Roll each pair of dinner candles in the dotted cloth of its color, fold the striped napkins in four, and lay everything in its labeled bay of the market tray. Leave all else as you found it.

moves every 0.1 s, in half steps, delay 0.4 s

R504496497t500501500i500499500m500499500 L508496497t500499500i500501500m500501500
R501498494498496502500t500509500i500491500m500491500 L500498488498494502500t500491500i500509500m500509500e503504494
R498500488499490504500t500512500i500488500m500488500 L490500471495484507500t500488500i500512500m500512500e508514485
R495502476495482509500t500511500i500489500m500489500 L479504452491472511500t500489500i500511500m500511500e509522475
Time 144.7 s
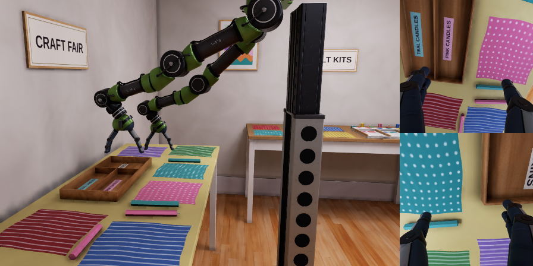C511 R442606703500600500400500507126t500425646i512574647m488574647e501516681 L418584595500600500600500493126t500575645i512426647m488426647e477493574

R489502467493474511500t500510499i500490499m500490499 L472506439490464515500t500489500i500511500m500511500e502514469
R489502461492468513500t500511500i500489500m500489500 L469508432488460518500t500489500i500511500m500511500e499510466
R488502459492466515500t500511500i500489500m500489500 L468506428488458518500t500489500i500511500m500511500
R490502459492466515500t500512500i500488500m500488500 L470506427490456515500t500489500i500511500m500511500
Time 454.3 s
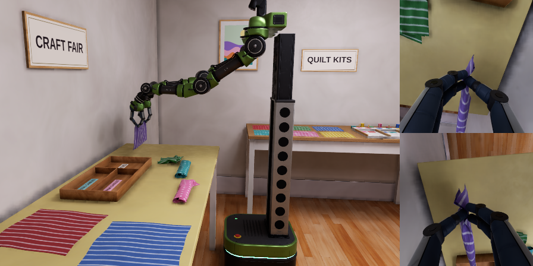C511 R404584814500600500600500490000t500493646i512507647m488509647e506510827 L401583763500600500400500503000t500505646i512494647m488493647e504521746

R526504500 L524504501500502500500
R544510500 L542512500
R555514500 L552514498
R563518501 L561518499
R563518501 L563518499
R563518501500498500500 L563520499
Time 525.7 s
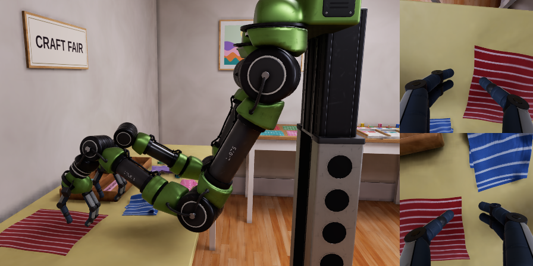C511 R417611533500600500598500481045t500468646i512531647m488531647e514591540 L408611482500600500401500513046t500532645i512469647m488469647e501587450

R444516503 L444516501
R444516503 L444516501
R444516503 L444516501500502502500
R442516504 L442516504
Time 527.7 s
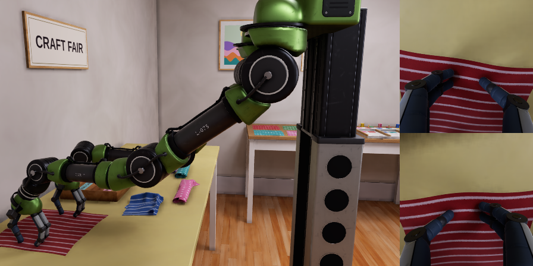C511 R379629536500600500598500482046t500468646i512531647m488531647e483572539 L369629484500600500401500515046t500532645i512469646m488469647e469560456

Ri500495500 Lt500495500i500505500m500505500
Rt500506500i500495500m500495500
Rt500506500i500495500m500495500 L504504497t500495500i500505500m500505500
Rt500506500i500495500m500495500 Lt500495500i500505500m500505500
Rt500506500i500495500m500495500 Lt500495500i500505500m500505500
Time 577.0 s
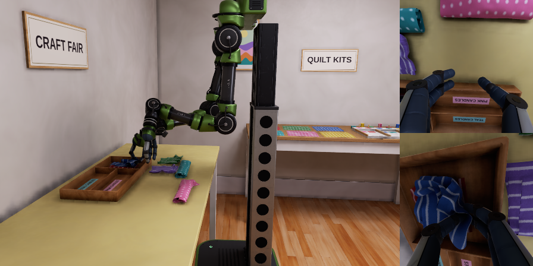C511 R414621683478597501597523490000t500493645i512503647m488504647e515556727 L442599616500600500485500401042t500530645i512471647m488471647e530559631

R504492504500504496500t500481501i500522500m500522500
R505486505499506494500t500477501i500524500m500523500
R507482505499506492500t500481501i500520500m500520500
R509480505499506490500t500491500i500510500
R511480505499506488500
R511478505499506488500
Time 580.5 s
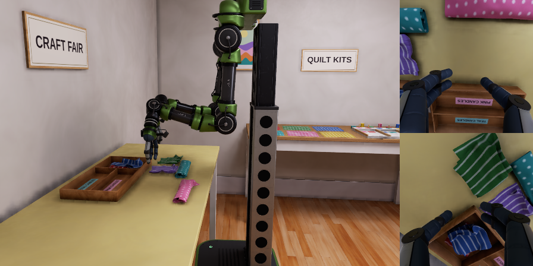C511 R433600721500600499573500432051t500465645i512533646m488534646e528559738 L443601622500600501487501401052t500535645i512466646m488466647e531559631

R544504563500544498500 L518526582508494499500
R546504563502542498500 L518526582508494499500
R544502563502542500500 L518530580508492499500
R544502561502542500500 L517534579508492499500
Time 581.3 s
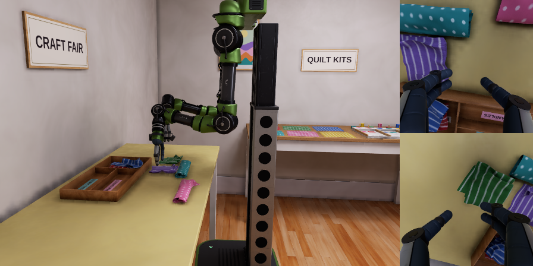C511 R447600742500600500533500406051t500465645i512533646m488534646e537559741 L448610649501600509494509401052t500535645i512466646m488466647e530559631

R512500513 L506538536
L505528522
L503524512
L502524504
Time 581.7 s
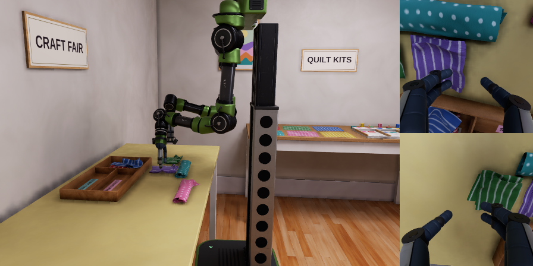C511 R454601752500600500510500401051t500465645i512533646m488534646e541559741 L451619663501599512497512401052t500535645i512466646m488466647e527559633

L502524500
L502522500
L502518500
L502514500
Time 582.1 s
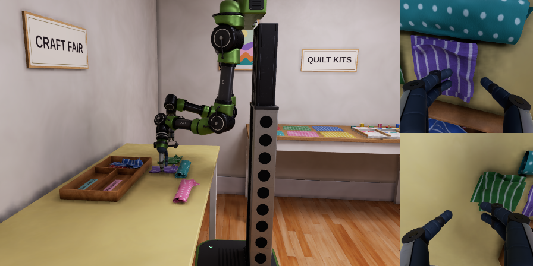C511 R455601753500600500508500400051t500465645i512533646m488534646e541559741 L451624666501599512497512401052t500535645i512466646m488466647e526559634

hold
hold
hold
hold
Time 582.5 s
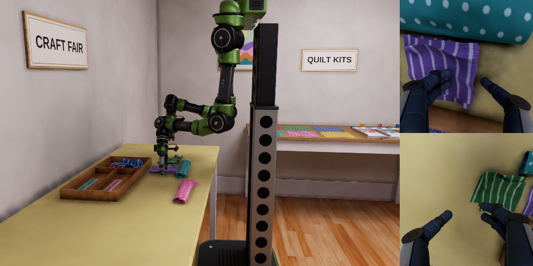C511 R455601753500600500508500400051t500465645i512533646m488534646e541559741 L451628667501599512497512401052t500535645i512466646m488466647e525559634

Lt500501501
R500500498
hold
Lt500502501
hold
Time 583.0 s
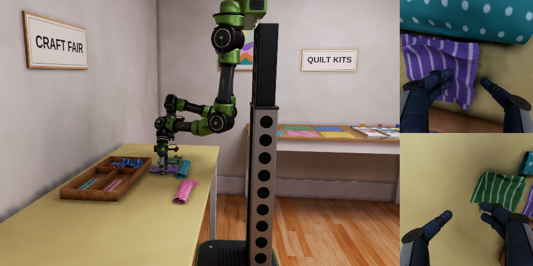C511 R455601753500600500508500400051t500465645i512533646m488534646e541559741 L451628667501599511497511401051t500534645i512466646m488466647e525559634

hold
Lt500496500i500505500m500505500
L500506504t500495500
L501506506i500505500m500505500
L501504508t500495500i500505500m500505500
L503504510t500495500i500505500m500505500
L503504510i500505500m500505500
L503504510t500495500i500505500m500505500
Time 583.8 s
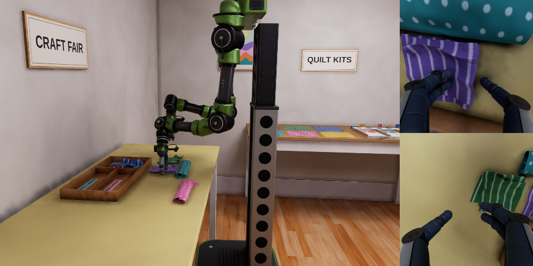C511 R455601753500600500508500400051t500465645i512533646m488534646e541559741 L451628667501599511497511401048t500534645i512469647m488469647e525559634

L503502510i500505500m500505500
L503502510t500496500i500505500m500505500
L503502510t500496500i500505500m500505500
L503502508t500496500i500505500m500505500
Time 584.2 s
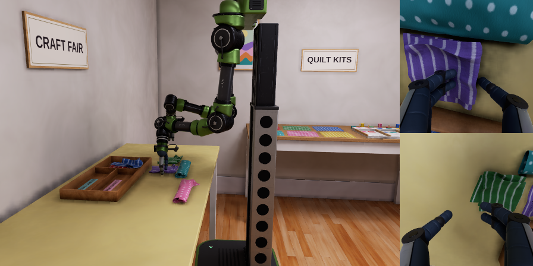C511 R454601753500600500508500400051t500465645i512533646m488534646e541559741 L451628668501599511497511401038t500530645i512475646m488475647e524559635

L503500508t500496500i500505500m500505500
L503500508t500496500i500505500m500505500
L501500508t500496500i500505500m500505500
L501500508t500496500i500505500m500505500
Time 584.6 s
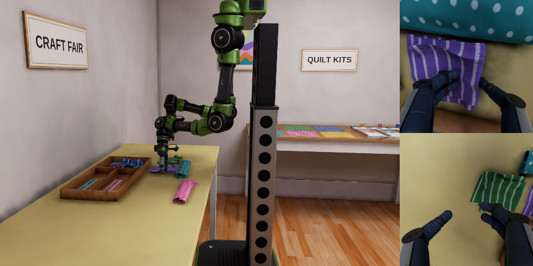C511 R455601753500600500508500400051t500465645i512533646m488534646e541559741 L451628669501599512497512401029t500526645i512480647m488480647e524559635

L501498508t500496500i500505500m500505500
L503498508t500496501i500505500m500505500
L503498508t500496501i500505500m500505500
Lt500496500i500505500m500505500
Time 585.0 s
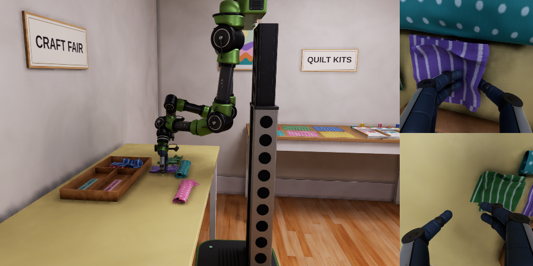C511 R455601753500600500508500400051t500465645i512533646m488534646e541559741 L451628671501599512497512401018t500521645i512487647m488486647e523559636

Lt500494500i500505500m500505500
Lt500494500i500505500m500506500
Lt500495500i500505500m500506500
Lt500494500i500505500
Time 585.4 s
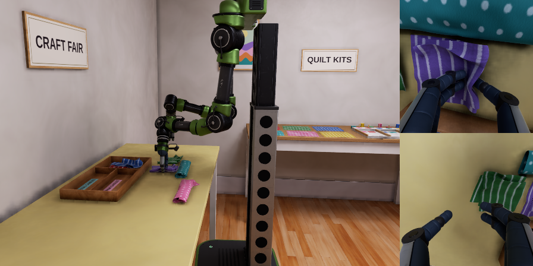C511 R454601753500600500508500400051t500465645i512533646m488534646e541559741 L451628672501599512497512401009t500517646i512491647m488491647e523559636

Lt500493499
Lt500493497i500505497m500506497
Lt500486494i500511495m500512495
Lt500481490i500515492m500516492
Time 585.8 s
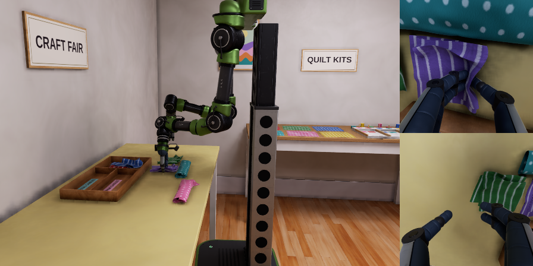C511 R455601753500600500508500400051t500465645i512533646m488534646e541559741 L451628673501599512497512401000t500513646i512496647m488496648e523559636

Lt500480490i500516492m500516492
hold
hold
L500490504500500502500
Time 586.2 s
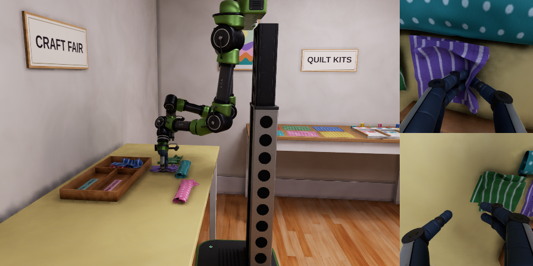C511 R455601753500600500508500400051t500465645i512533646m488534646e541559741 L451628673501599512497512401000t500512647i512497647m488497648e523559636

L501476508502500504500
L500456514503502506500
L498440518503504508500
L497432523503508510500
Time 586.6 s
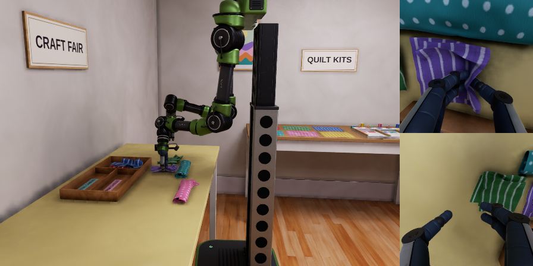C511 R455601753500600500508500400051t500465645i512533646m488534646e541559741 L451628673501599512497512401000t500511646i512497647m488497647e523559636

L495430523503512510500
L495430523501512510500
L493428523501514510500
L492430521501518510500
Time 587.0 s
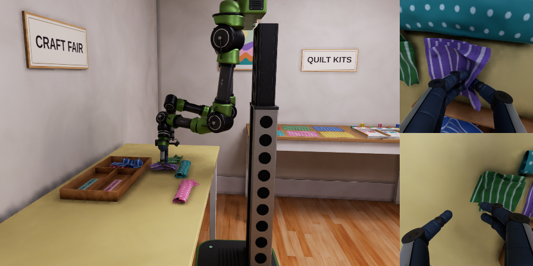C511 R454601753500600500508500400051t500465645i512533646m488534646e541559741 L451620675497599514495514401000t500510646i512497647m488498647e524559636

L492434517499524510500
L489438513495530509500
L489440511493534507500
L485442510491536505500
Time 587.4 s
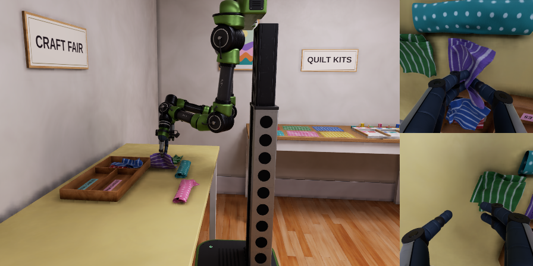C511 R455601753500600500508500400051t500465645i512533646m488534646e541559741 L449608679493599515486514402000t500510646i512497647m488498647e524559636

L485446508491538505500
L483450506491538505500
L482454504493540505500i500515493
L480462502493540505500
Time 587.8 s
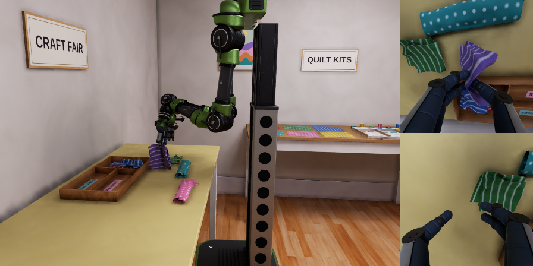C511 R455601753500600500508500400051t500465645i512533646m488534646e541559741 L447597682491599514468511406000t500510646i512497647m488498647e524559637

L480468500492540503500
L480474498492538503500
L478478499492538503500
L477480497492540503500
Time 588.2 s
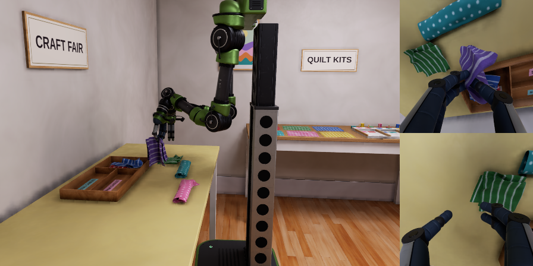C511 R454601753500600500508500400051t500465645i512533646m488534646e541559741 L444589683491599511447505415000t500510646i512498647m488498647e522558638

L475480497492540501500
L475480497494540501500
L475482497494538503500
L475484497494538503500
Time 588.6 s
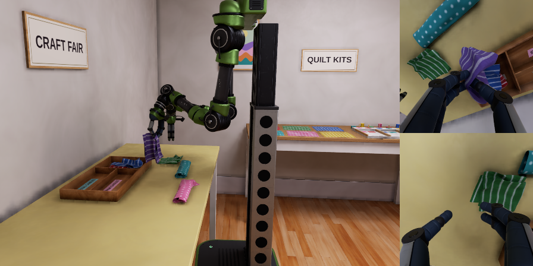C511 R455601753500600500508500400051t500465645i512533646m488534646e541559741 L440584683492599508429500430000t500510646i512498647m488498647e520558639

L475486495492538503500
L475488497492540503500
L475490495494540503500
L475492495494540501500
